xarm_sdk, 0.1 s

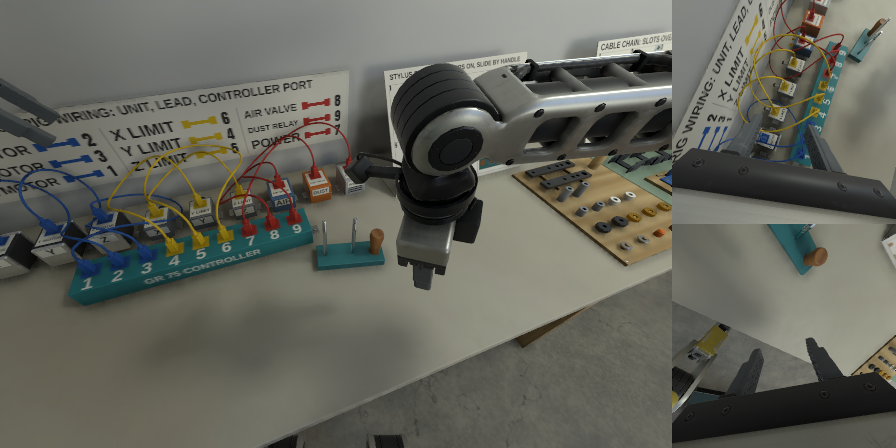R 327 -123 195, 10 -23 -97, 92 -36 18, 60. L 506 443 288, 29 -39 -87, -88 -47 -8, 60. Base. Head 0 48. Camera 119 0 494, 67 0 -74, 0 -100 0
right.set_servo_cartesian([326.7, -123.3, 194.7, 169.5, 10.0, 66.6])
right.set_gripper_position(462)
left.set_servo_cartesian([506.2, 442.9, 287.8, -174.9, -28.6, -64.1])
left.set_gripper_position(462)
base.move(0.0, 0.0, 0.0)
head.move(-0.1, 48.1)

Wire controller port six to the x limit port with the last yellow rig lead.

finish()
